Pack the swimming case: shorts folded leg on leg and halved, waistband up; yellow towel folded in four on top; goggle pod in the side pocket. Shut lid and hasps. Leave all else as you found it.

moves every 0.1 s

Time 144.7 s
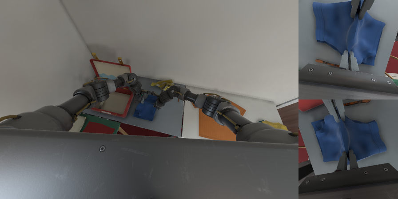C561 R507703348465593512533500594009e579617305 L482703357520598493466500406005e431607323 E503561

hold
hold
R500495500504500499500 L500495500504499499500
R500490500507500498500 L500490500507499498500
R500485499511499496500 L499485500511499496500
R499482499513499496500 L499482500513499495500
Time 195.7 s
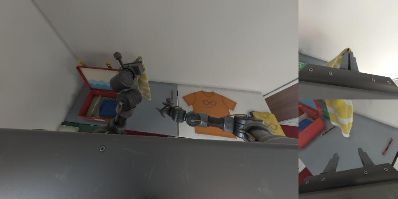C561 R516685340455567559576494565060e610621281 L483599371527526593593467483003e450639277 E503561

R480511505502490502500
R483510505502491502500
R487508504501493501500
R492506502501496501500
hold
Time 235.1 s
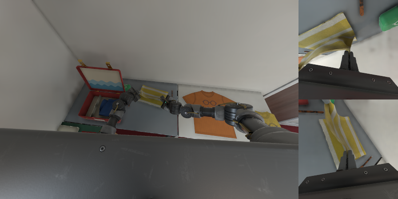C561 R523692358470567568546448572003e602616295 L475692377535564568438462568003e435644266 E503561

R496513487501498496500e492505500 L494514486
R495513488500498496500 L495513487498501501500
R495512487500499496500 L496512488498502501500
R496511488500499496500 L496511489e492501494
R496511488500499497500 L496512489499502501500e492501494
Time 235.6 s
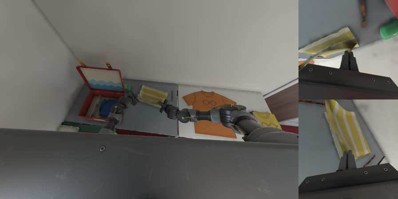C561 R521698352473569567541445573003e598619294 L472698371536567565440463571003e432645262 E503561

R495511490500498497500 L496512489e494501494
R496511490500499497500 L496511489498501501500e496501495
R497510491500499497500 L496510490498501501500
R497509491500499497500 L497509491
R497508492500499497500 L498508492499502501500
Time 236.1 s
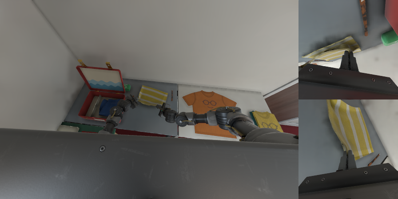C561 R519703347475570567537443574003e595622293 L470703366536569563442464573003e430646259 E503561

L499505495
hold
R500500500
hold
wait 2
R501496502500500501500 L501495503500499499500
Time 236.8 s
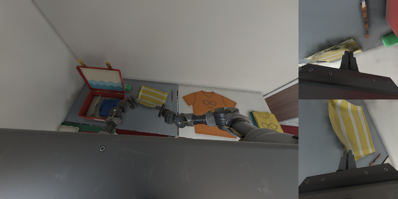C561 R518705346476571566536443574003e593623293 L470705364536569562443464574003e430646259 E503561

R502492506500500503500 L502491506501499499500
R503489508500500504500 L503489509502499499500
R504488509501501504500 L504488509
R503487509501501504500 L504487510502499499500
R503486510500501504500 L503486510502499499500
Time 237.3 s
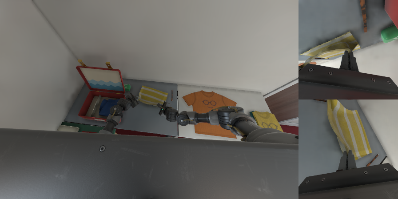C561 R520700349473569567540445573003e597621293 L471699368536567565441463572003e431646260 E503561

R504485510500501504500 L503485510502499499500
R504485510500501505500 L504484510502499499500
R504485510501501505500 L504483510503499498500
R504483511501501505500e509491504 L504482510503499498500
R504482510500502506500e510490504 L504481510503499499500
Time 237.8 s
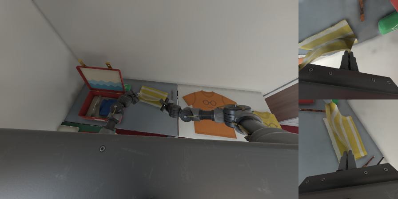C561 R522692354468566568546448572003e602617294 L473692373536563568438461569003e433645262 E503561

R504481509500502506500e511490503 L504481509503498499500
R503481509500502506500 L504480508503498498500
R503480508501502506500 L503479508503498498500e500500502
R503479507500502507500 L502478507504498498500
R502478506500501508500 L501477506504498498500
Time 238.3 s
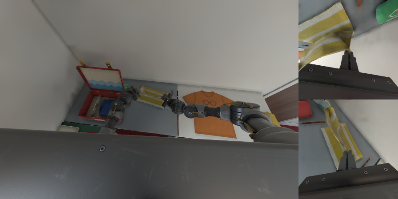C561 R523682358464562569553453570003e607613295 L475681378536559573435460564003e434645263 E503561

R502478505500501509500 L502477504505499498500
R502478504500500509500 L502476504505499498500
R502477504499500509500 L502476504505498498500
R502476505499500509500 L501474505505498498500
R501476504499501509500e512488501 L501474505505498498500
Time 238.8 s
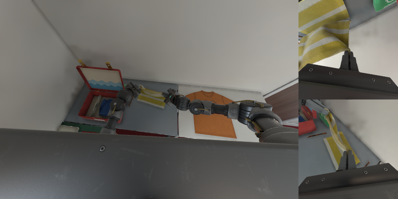C561 R524671361455557569560462570003e614608294 L476670380536552578432457560003e436645262 E503561

R501475504499501509500 L501473504506498498500
R501475504499500510500 L502472504506498497500e502500498
R502475504499500510500 L501473503506498497500e501500499
R501474503499500510500 L501472503506498498500e502499499
R501474503499500509500 L501473502506498498500e505500498
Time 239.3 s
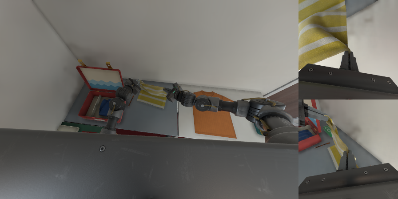C561 R525659363447550568566473570003e619603294 L476656381535543583429455553003e437645262 E503561

R500474502499500510500 L500472502505498498500e505500499
R501474502499500510500 L500473501505498498500e505500499
R500473501499500510500 L500471501505498498500e504499499
R501473501499501509500 L500472500506498498500e504500499
R500472499499500508500 L499470498505499498500e502500499
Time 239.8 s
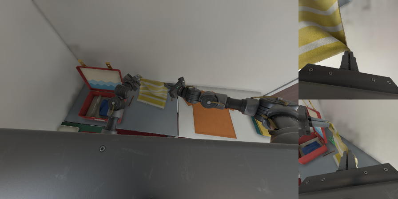C561 R525646364440542568569485571003e624598292 L477642382534534588426453547003e439645261 E503561

R500469498500499507500 L498468496505499498500e501500500
R499466496501498506500 L497465494505500498500
R498465494501498506500 L497466493505500498500
R497464492500498505500 L496467491505500498500
R496464490500498505500 L495469490504499498500
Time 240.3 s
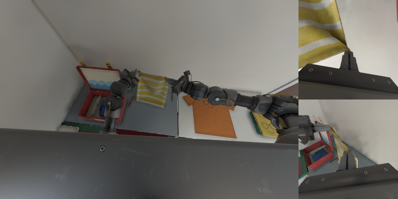C561 R525629361434536566569492572003e629592292 L476626379535526590424452544003e439645261 E503561

R496468489500499505500 L495474489504499499500
R496472488501499505500 L495477489504500499500
R496477488501498505500 L494482488504500499500
R496482487500498505500e505494497 L494487488504500499500
R495488486500499505500e504497497 L494494487503499499500
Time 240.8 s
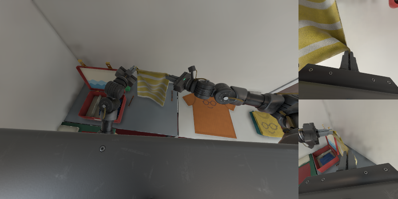C561 R522616356430530565567497574003e632588290 L474615373536519591423451541003e437645259 E503561

R495493485500499504500e502502496 L493498487502499499500
R494498483 L492500484
R494500481 L491501482
R493500479 L490501480
R492500477500500501500 L490501479
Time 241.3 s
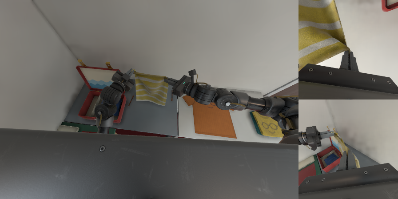C561 R519615347428528564566499575003e632591288 L470614365536517592422451539003e434646251 E503561

R491500476499499501500 L490502478
R491501476 L490502477
R492501477 L490502478
R492502477500500501500 L490502479
R493501478 L491502480
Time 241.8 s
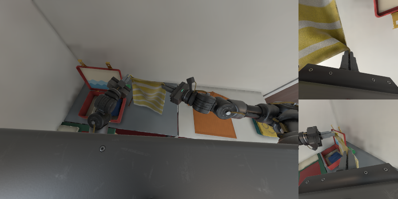C561 R515615336428528563566500575003e630597285 L466615354536517592422451539003e428646241 E503561

R493501480 L492502482
R496501487 L494502489
L497502496
hold
R501501500
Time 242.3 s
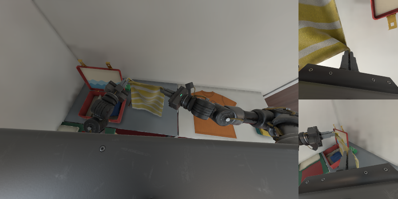C561 R513615331428527563566500575003e629602283 L464615349536517592422451539003e426646235 E503561

hold
hold
hold
hold
hold
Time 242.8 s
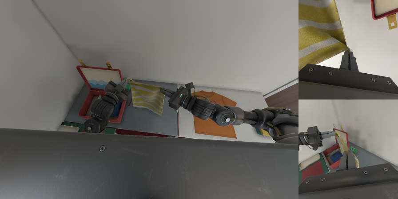C561 R513615331428527563566500575003e629602283 L464615349536517592422451539003e426646235 E503561

hold
hold
hold
hold
hold
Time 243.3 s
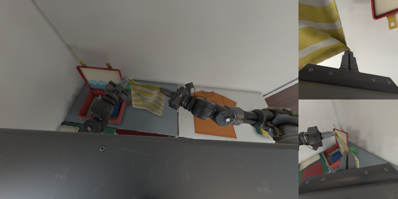C561 R513615331428527563566500575003e629602283 L464615349536517592422451539003e426646235 E503561

hold
hold
hold
hold
hold
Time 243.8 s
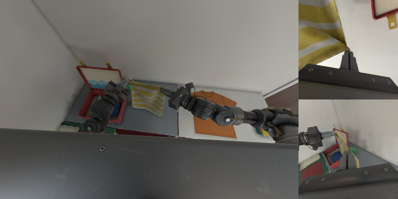C561 R513615331428527563566500575003e629602283 L464615349536517592422451539003e426646235 E503561

hold
hold
hold
hold
hold
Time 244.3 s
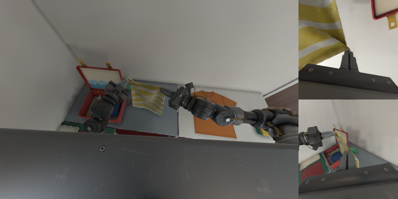C561 R513615331428527563566500575003e629602283 L464615349536517592422451539003e426646235 E503561

hold
hold
hold
hold
hold
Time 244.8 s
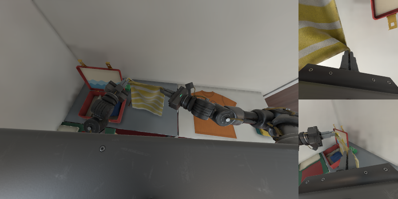C561 R513615331428527563566500575003e629602283 L464615349536517592422451539003e426646235 E503561

hold
hold
hold
hold
hold
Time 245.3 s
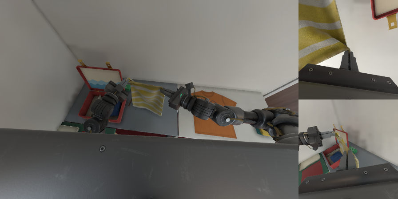C561 R513615331428527563566500575003e629602283 L464615349536517592422451539003e426646235 E503561

hold
hold
hold
hold
hold
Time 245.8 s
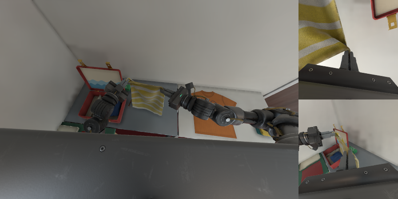C561 R513615331428527563566500575003e629602283 L464615349536517592422451539003e426646235 E503561

hold
hold
hold
hold
hold
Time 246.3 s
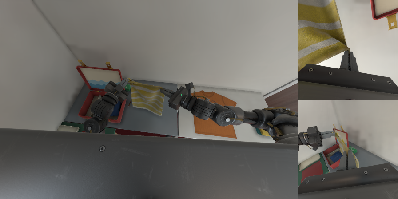C561 R513615331428527563566500575003e629602283 L464615349536517592422451539003e426646235 E503561

hold
hold
hold
hold
hold
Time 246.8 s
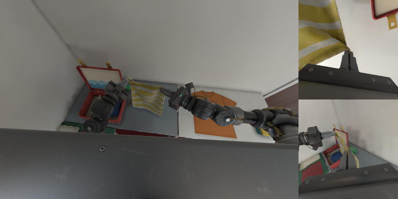C561 R513615331428527563566500575003e629602283 L464615349536517592422451539003e426646235 E503561

hold
hold
hold
hold
R501505502499500500500 L499506503
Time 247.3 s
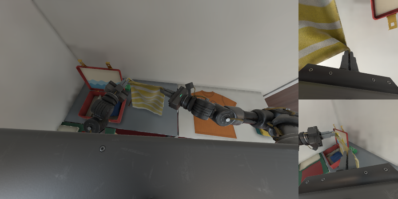C561 R513615331428528563566500575003e629602283 L464615349536517592422451539003e426646235 E503561

R502511504499500499500 L500511504499500501500
R503515505 L501515506
R504517506500501498500e500500499 L502516507498499501500
R504517508500501497500e499500501 L502517509498499501500
R505517509499501497500e499500501 L503518510497499502500
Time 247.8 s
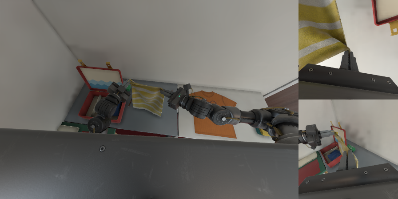C561 R514622334429530564566498575003e628602283 L465622352536520591423451541003e428646235 E503561

R505519510499501497500e499502499 L503519512
R506519512500502497500e499501500 L504519513497500501500
R506520514500502497500e498501502 L504520514497500501500
R507520516500502496500e498500503 L505520516497500502500
R507520518500502496500 L506520518497499502500
